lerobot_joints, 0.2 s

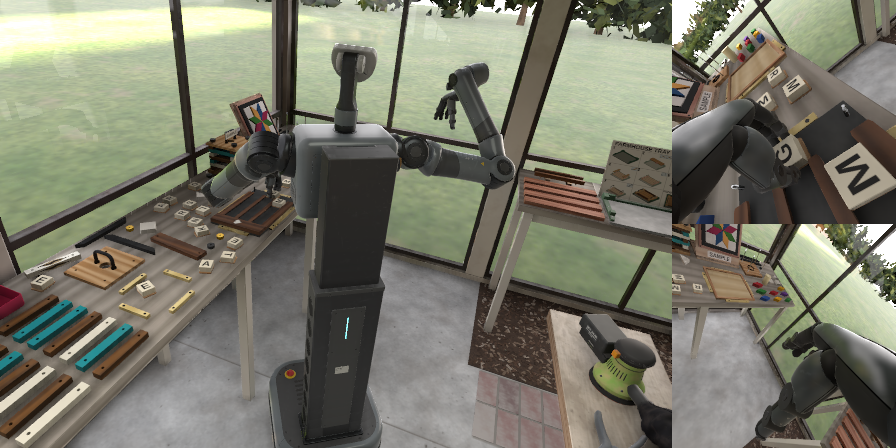R joints -26 73 70 125 93 -98 15, 362 -487 1296, 0 0 -100, 100 0 0, 96, tips 17 -13 122, 29 106 123, 6 107 125, -18 107 121. L joints 30 36 -40 89 44 -52 5, 634 137 881, 1 0 -100, -81 58 -1, 35, tips 16 -21 123, 26 -72 124, 6 -72 124, -14 -42 57. Torso joints 745. Base. Camera -1075 324 1744, 83 -24 -51, -23 -97 8
{"right_j1.pos": -26.5, "right_j2.pos": 72.8, "right_j3.pos": 69.9, "right_j4.pos": 125.4, "right_j5.pos": 93.0, "right_j6.pos": -98.0, "right_j7.pos": 15.2, "right_grip.pos": 100, "right_thumb_x.pos": 16.8, "right_thumb_y.pos": -12.7, "right_thumb_z.pos": 121.9, "right_index_x.pos": 29.1, "right_index_y.pos": 106.0, "right_index_z.pos": 123.5, "right_middle_x.pos": 5.6, "right_middle_y.pos": 107.0, "right_middle_z.pos": 124.6, "right_ring_x.pos": -18.0, "right_ring_y.pos": 106.8, "right_ring_z.pos": 121.1, "left_j1.pos": 30.1, "left_j2.pos": 36.3, "left_j3.pos": -40.5, "left_j4.pos": 88.9, "left_j5.pos": 43.7, "left_j6.pos": -52.4, "left_j7.pos": 4.6, "left_grip.pos": 36, "left_thumb_x.pos": 16.5, "left_thumb_y.pos": -20.8, "left_thumb_z.pos": 123.5, "left_index_x.pos": 25.8, "left_index_y.pos": -71.9, "left_index_z.pos": 124.5, "left_middle_x.pos": 5.6, "left_middle_y.pos": -71.9, "left_middle_z.pos": 124.5, "left_ring_x.pos": -13.5, "left_ring_y.pos": -42.4, "left_ring_z.pos": 56.5, "t1.pos": 744.8, "forward.pos": 0.0, "left.pos": 0.0, "turn_left.pos": 0.0}

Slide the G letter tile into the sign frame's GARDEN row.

{"right_j1.pos": -26.5, "right_j2.pos": 72.8, "right_j3.pos": 69.9, "right_j4.pos": 125.4, "right_j5.pos": 93.0, "right_j6.pos": -98.1, "right_j7.pos": 15.3, "right_grip.pos": 100, "right_thumb_x.pos": 16.8, "right_thumb_y.pos": -12.7, "right_thumb_z.pos": 121.9, "right_index_x.pos": 29.1, "right_index_y.pos": 105.9, "right_index_z.pos": 123.5, "right_middle_x.pos": 5.6, "right_middle_y.pos": 107.0, "right_middle_z.pos": 124.6, "right_ring_x.pos": -18.0, "right_ring_y.pos": 106.8, "right_ring_z.pos": 121.1, "left_j1.pos": 27.1, "left_j2.pos": 38.8, "left_j3.pos": -39.5, "left_j4.pos": 93.0, "left_j5.pos": 43.5, "left_j6.pos": -52.6, "left_j7.pos": 5.0, "left_grip.pos": 21, "left_thumb_x.pos": 18.5, "left_thumb_y.pos": -35.8, "left_thumb_z.pos": 120.5, "left_index_x.pos": 24.8, "left_index_y.pos": -64.9, "left_index_z.pos": 123.5, "left_middle_x.pos": 5.6, "left_middle_y.pos": -63.9, "left_middle_z.pos": 122.5, "left_ring_x.pos": -13.3, "left_ring_y.pos": -41.7, "left_ring_z.pos": 56.9, "t1.pos": 744.7, "forward.pos": -0.2, "left.pos": 0.0, "turn_left.pos": 0.0}
